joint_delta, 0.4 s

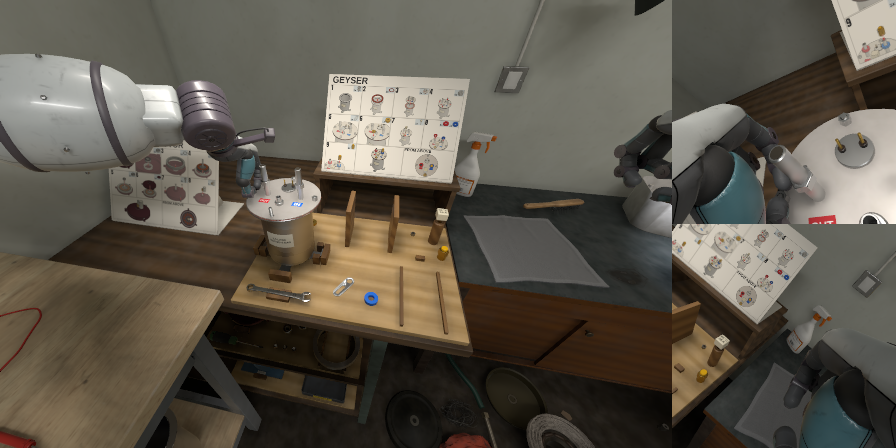R joints 142 80 -93 119 -94 73 -151, 637 -386 371, 0 1 -100, 98 19 0, 11, tips 24 36 133, 26 80 136, 9 54 93. L joints 143 63 -116 116 61 -71 79, 734 331 228, 1 0 -100, -94 -35 -1, 0, tips 20 -44 133, 32 -69 136, 9 -55 88. Torso joints 420. Base. Head 11 40. Camera 225 16 583, 76 14 -64, 19 -98 0

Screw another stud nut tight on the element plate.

R500498500499500500501501t500500500m500500499 L498500499498499502499500t494497500i505503500m500500499 B500500500
